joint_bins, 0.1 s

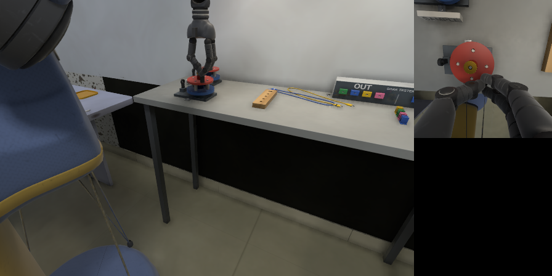R joints 135 15 -129 118 -49 28 -96, 639 -5 972, 0 1 -100, 25 -97 -1, 0, tips 0 -7 175, 15 4 177, -15 9 178. Torso joints 574. Base. Camera 30 -637 1152, 62 62 -48, 70 -71 -2

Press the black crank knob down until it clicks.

127 128 128 128 128 128 128 0 128 128 128 128 128 128 128 128 128 128 128 128 128
